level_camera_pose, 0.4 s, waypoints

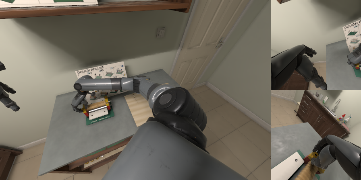R -379 577 351, 1 100 0, -77 1 -64, 18, tips 16 29 123, 25 64 125, 6 64 125, -13 40 66. L -476 279 210, 0 100 0, 80 0 -61, 96, tips 17 13 122, 29 -106 123, 6 -107 125, -18 -107 121. Base. Head -53 47. Camera 710, 0 73 68, 100 0 0
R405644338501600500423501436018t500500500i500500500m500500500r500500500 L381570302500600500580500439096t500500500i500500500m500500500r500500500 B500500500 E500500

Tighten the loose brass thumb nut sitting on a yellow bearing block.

R405644337500600500401500513001t503519495i499490497m500488495r500500495 B500500499
